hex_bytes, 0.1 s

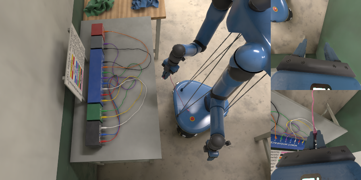R 115 1261 611, -30 91 -27, 68 0 -74, 12. L 367 1401 138, 1 98 -20, 3 -20 -98, 60. Base. Camera 2343, -6 92 38, 100 6 0

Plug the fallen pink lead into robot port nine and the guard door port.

77083F7AF7F47B47E9FF28008008008008008005D8800800800
